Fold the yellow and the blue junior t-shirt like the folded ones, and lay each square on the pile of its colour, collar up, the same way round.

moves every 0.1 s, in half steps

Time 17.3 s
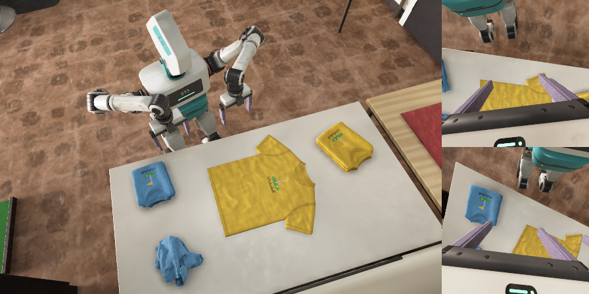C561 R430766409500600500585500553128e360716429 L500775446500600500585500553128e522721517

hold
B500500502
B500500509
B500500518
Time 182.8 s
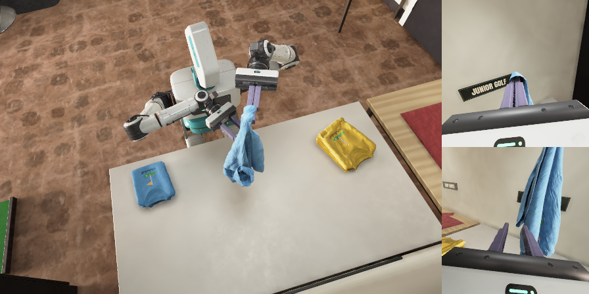C561 R510736389567508426426502433038e397737408 L511669366484508402401500516002e555714476

R512502482510506494500
R514502480510506492500
R512502478510506492500
R512500478510504492500
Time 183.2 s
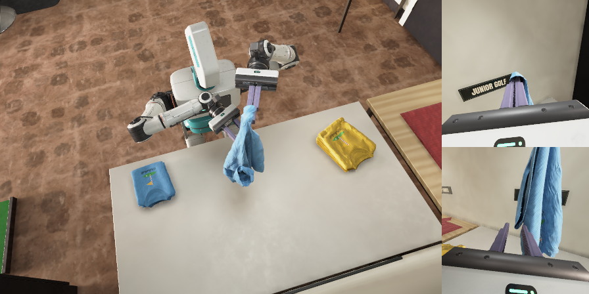C561 R513737384564510424423511437035e401738407 L511669365484508402401500516002e555714476

R514500478510504492500
R514502478512506494500
R512502480510506494500
R510500484508504494500e510498502
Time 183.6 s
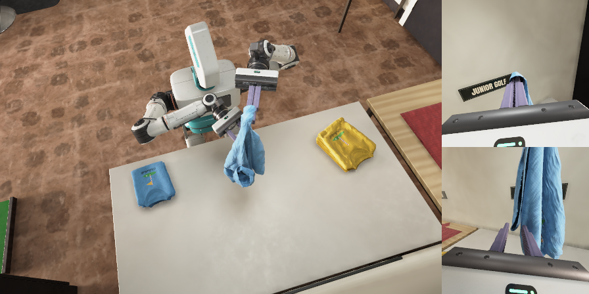C561 R516737379562513422422520441035e405739406 L511669366484508402401500516002e555714476

R506500488506504496500
R504500494
R502500498
hold
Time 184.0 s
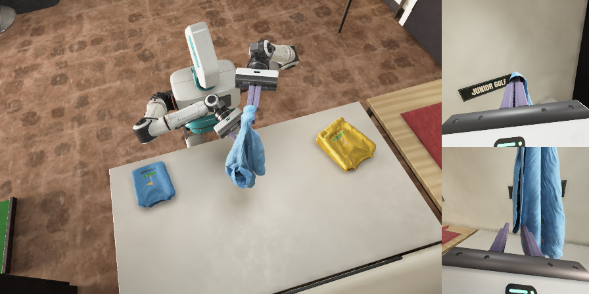C561 R517737377561514422421523443035e406739406 L511669366484508402401500516002e555714476

hold
hold
hold
hold
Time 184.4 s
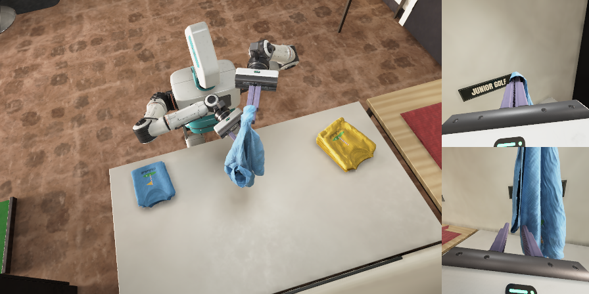C561 R517737377561514422421523443035e406739406 L510669365484508402401500516002e555714476

hold
hold
hold
hold
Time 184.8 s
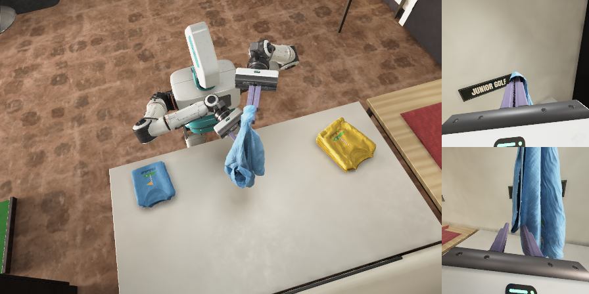C561 R517737377561514422421523443035e406739406 L511669365484508402401500516002e555714476

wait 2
R502500498500500500493
R506502496500500500485
R508504494
R508502494500500500477
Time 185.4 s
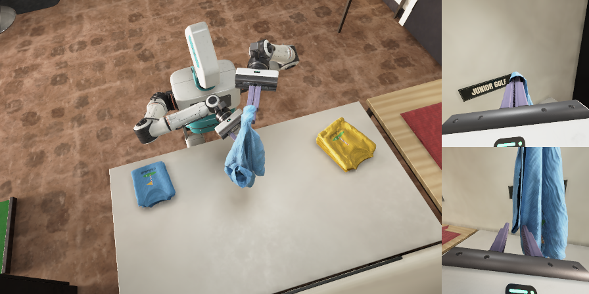C561 R518737376561514422421523443032e407739406 L511669365484508402401500516002e555714476

R508502494
R506504494
R504502496
R502500500
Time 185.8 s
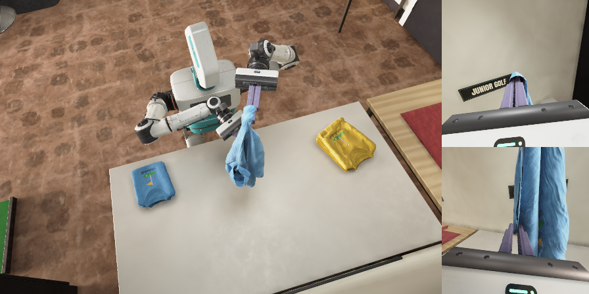C561 R519738375561514422421523443012e408740406 L510669365484508402401500516002e555714476

hold
R500500500500500500494
R500500500500500500494
R500500500500500500494
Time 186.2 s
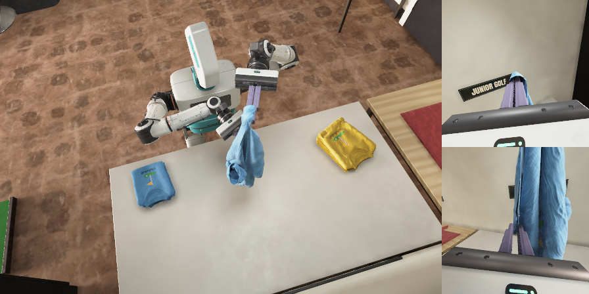C561 R519738375561514422421523443012e408740406 L510669365484508402401500516002e555714476

hold
hold
hold
hold
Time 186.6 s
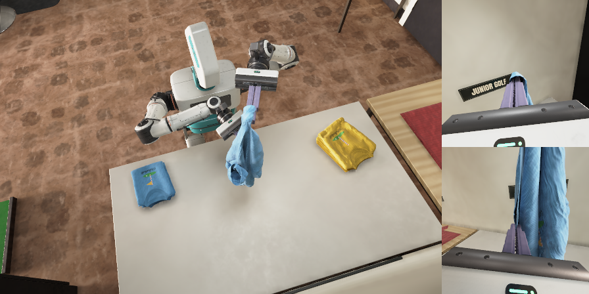C561 R519738375561514422421523443003e408740406 L510669365484508402401500516002e555714476

hold
hold
hold
hold
hold
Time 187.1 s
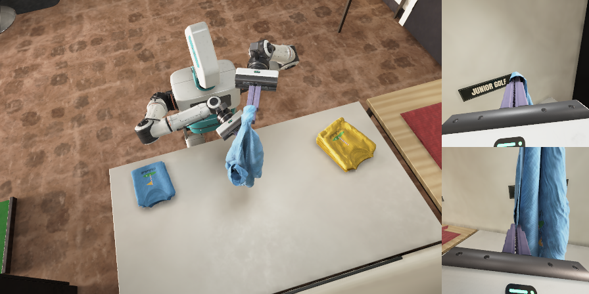C561 R519738375561514422421523443003e408740406 L511669365484508402401500516002e555714476

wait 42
R496500502
R490498504498498504500 L504498498500498500500
R480496506494496508500 L508498496502498500500
R470496508490494510500 L510500496502498500500
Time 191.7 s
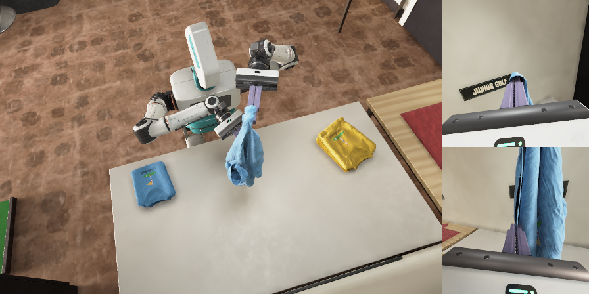C561 R517737376561514422421520442003e405739406 L511669365485509402401500516002e554714476

R464494508488494514500 L512502494502498500500
R460492506488494516500 L516502492502498500500
R460490504486494518500 L516500492502498500500
R460490502486494518500 L516502492502498500500
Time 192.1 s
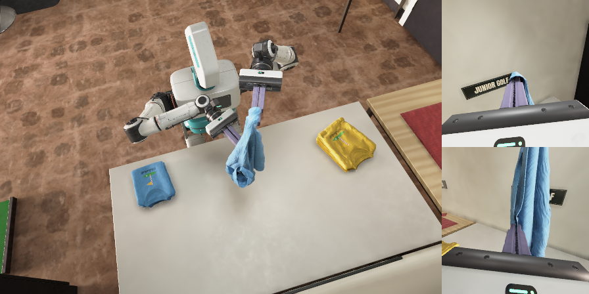C561 R509736378563514424423504436003e395738407 L515669364486511402401500514002e554714475

R460488500488494516500e448492512 L516502494502498500500
R460486496488492516500 L516502494502496500500
R460486496486492518500 L516502494502496500500
R460486494486494516500 L514502492502498500500
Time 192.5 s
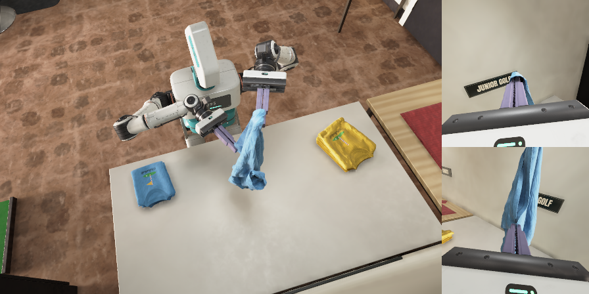C561 R499733377566515426427488433003e384738410 L518670362488512401401500512002e554714474

R460486492486494516500 L514502494502498500500
R460484488486494518500 L514502494502498500500
R460480486486496520500 L516504494502496500500
R460480482486498522500 L518506494504496500500
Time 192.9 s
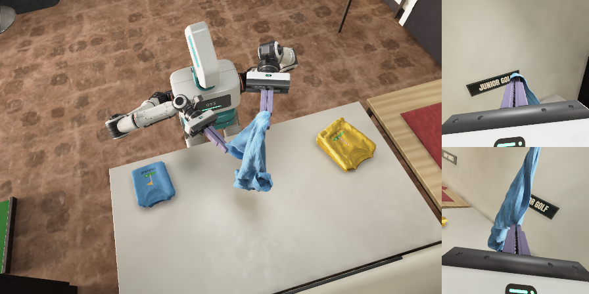C561 R491729375567516427433471432003e374739413 L521670361490514402401500510002e554715473

R458480478484500524500e468492522 L520506494504496500500
R458478472482500526500 L518506494504496500500
R460472468482500526500 L518508496504496500500e494496502
R460472464484500524500 L518508496504496500500
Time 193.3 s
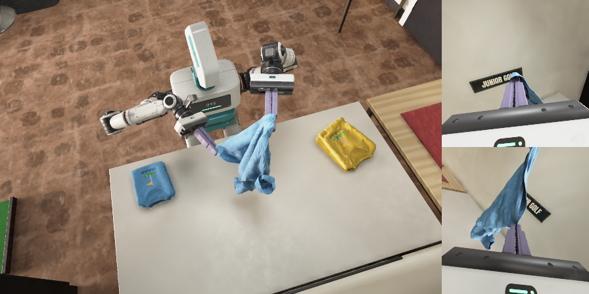C561 R481724369564519425441450437003e368738417 L526672359492517402400500508002e553715472

R460470464484500524500 L518508496504496500500
R462470462484500524500 L516510494504496498500
R464468460482500524500 L516512494502496498500
R466468462482498524500 L514512494502494500500
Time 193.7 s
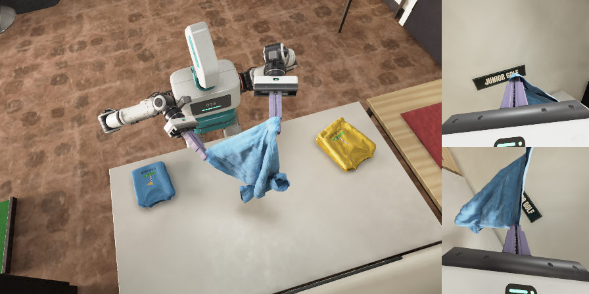C561 R473717361560521423452433444003e366737419 L529674358495520402400500505002e553715472

R468468464482498526500 L512512496504494500500
R470468464484500526500 L508510496504496500500
R474468466486500524500 L508512494504496500500
R476468468488500522500 L508514494504494500500
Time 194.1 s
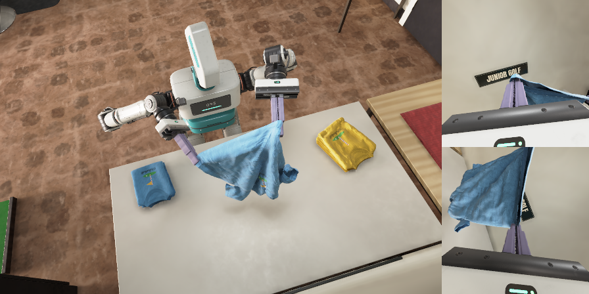C561 R466710353557524421467419452003e367736420 L531677357499523403400500502002e552715471

R476468466488502522500 L504512494504494500500
R478466466488502524500 L504512496504494500500
R478466466490502524500 L506516496504494500500
R480466466490500524500e524474506 L506516494504494500500
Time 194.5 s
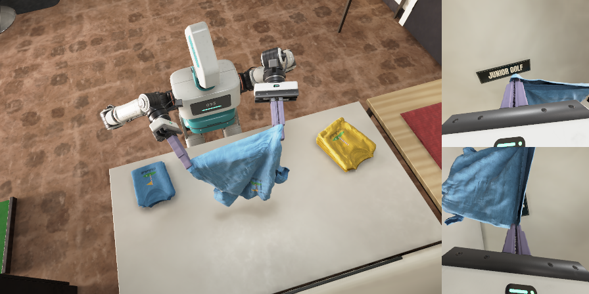C561 R461703346552527419483411459003e372732420 L532680356503526403400500497002e551715471

R482464466490500524500 L506516494504494500500
R482464466488502522500 L504516496504494500500
R484464464488502522500 L506518496502494500500
R484462464488502524500 L504518496502494500500
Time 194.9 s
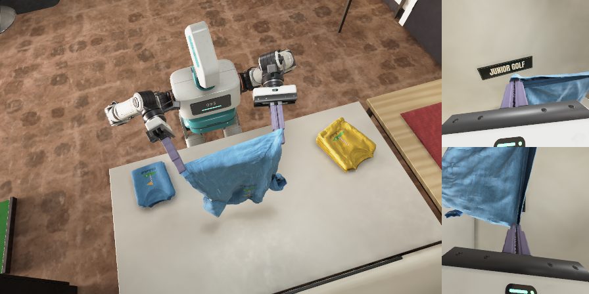C561 R458695338547530417499406466003e379727420 L533684354506528404400500493002e551715470

R488464468490502522500 L504518498504494500500
R490470474492502518500 L504514498504496500500
R492480480494502512500 L504510498502496500500
R494488486496502506500 L504506500
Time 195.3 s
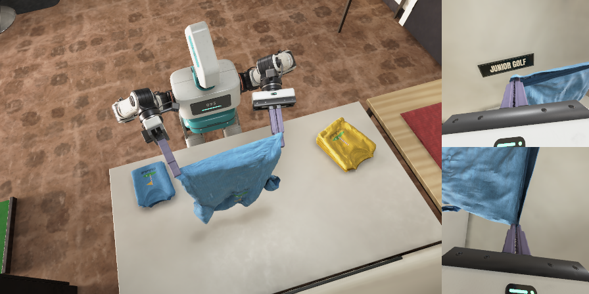C561 R456688332542532415513405471003e387723421 L533687354509530405400500491002e551715470

R494494494 L504502502
R494496498498502500500
hold
hold
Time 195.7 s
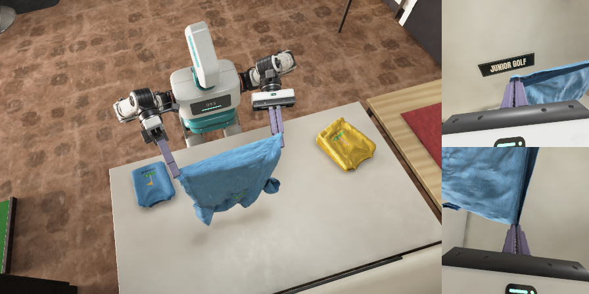C561 R456687332542531415514405472003e388722421 L533687354509530405400500490002e551715470

hold
hold
hold
hold
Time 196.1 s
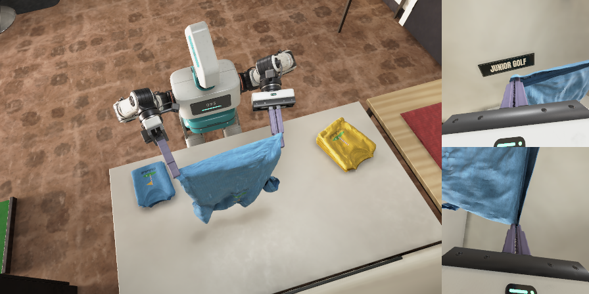C561 R456687332542531415514405472003e388722421 L533687354509530405400500490002e551715470

hold
hold
hold
hold
